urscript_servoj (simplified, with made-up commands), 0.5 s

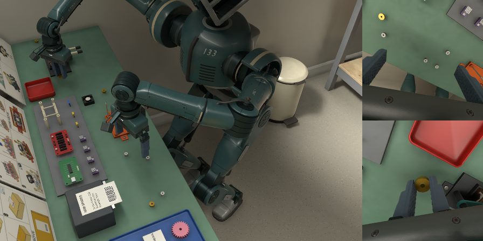R joints -34 128 20 95 -59 70 -6, 450 -404 882, -1 -1 -100, 39 -92 0, 22. L joints 109 28 -89 79 -75 103 -127, 508 134 992, 0 0 -100, 0 -100 0, 110. Torso joints 258. Base. Camera 907 759 1839, -48 -50 -72, -74 68 2
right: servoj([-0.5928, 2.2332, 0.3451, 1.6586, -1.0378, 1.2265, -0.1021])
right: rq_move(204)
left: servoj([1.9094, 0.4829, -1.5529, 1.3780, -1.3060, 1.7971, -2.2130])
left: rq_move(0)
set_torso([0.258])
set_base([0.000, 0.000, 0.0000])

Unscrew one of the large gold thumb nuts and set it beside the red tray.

right: servoj([-0.6927, 2.2613, 0.3152, 1.6814, -1.0509, 1.0783, 0.1084])
right: rq_move(226)
left: servoj([1.9090, 0.4823, -1.5529, 1.3765, -1.3059, 1.7970, -2.2138])
set_base([0.000, 0.000, 0.0002])
